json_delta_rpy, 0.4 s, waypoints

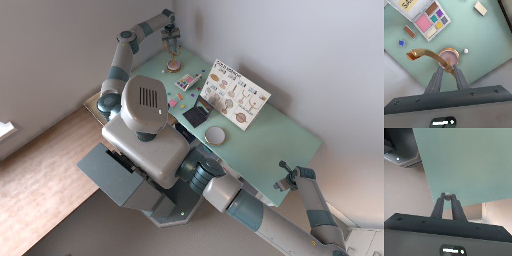R 351 -570 71, 0 0 -100, 89 -46 0, 21. L 751 503 163, 0 0 -100, -80 60 0, 36. Base. Camera -66 -281 1110, 36 27 -89, 59 -81 0

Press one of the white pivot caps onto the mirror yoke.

{"right": {"position": {"x": -0.1, "y": 0.1, "z": 0.3}, "grip": 0.07}, "left": {"position": {"x": -0.7, "y": 0.6, "z": -0.9}, "rotation": {"roll": 0.1, "pitch": 0.0, "yaw": 60.5}}, "base": {"forward": -0.1, "left": 0.0, "turn_left": 0.0}}
